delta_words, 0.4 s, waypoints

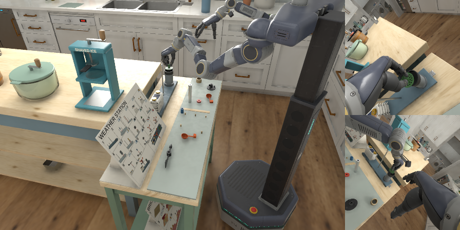R 197 587 1580, -17 98 -3, -97 -17 -19, 96, tips 15 -12 123, 21 106 124, 4 106 125, -13 107 122, -28 104 102. L -40 729 1493, 0 100 -1, 91 0 -41, 5, tips 14 -35 124, 24 -52 126, 6 -56 125, -10 -43 56, -22 -42 51. Base. Camera 1705, -1 61 80, 100 2 0

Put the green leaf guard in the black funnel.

R near 1 L left 5 down 11 away 8 tipaway 0 close 5t502487496i498507497m499505497r500501500l501500500 B500500500
